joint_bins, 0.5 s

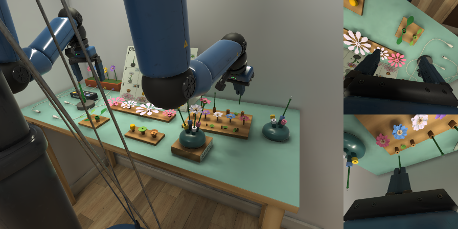R joints 7 -2 100 0 -65 5, 542 -270 146, 55 -6 -84, 19 98 5, 3. L joints 17 -16 131 0 -110 0, 330 292 211, 10 3 -99, -29 96 0, 94. Torso joints 825. Base. Camera -201 -403 455, 75 45 -48, 48 -87 -7

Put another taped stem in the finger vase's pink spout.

191 118 153 159 116 128 0 128 128 128 128 128 128 255 128 128 128 128
